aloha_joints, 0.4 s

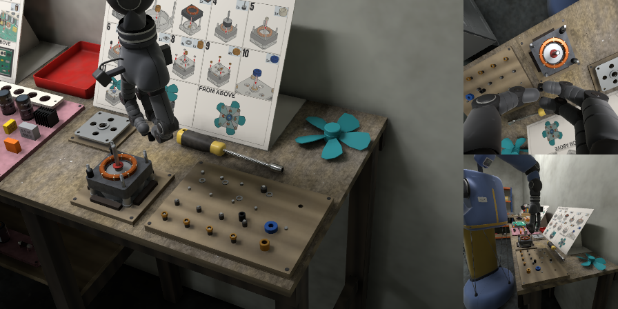R joints 116 18 -113 109 -69 19 63, 685 18 102, 0 -1 -100, -46 89 -1, 1, tips 0 -14 159, 15 12 161, -15 8 159. Torso joints 576. Camera 787 -917 766, 2 79 -62, 99 -9 -7
[2.032, 0.306, -1.972, 1.910, -1.200, 0.329, 1.095, 0.01, 0.000, -0.014, 0.159, 0.015, 0.012, 0.161, -0.015, 0.008, 0.159, 0.576]

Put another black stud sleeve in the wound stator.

[2.018, 0.300, -1.968, 1.929, -1.191, 0.310, 1.161, 0.00, 0.000, -0.011, 0.158, 0.015, 0.009, 0.159, -0.015, 0.008, 0.159, 0.576]
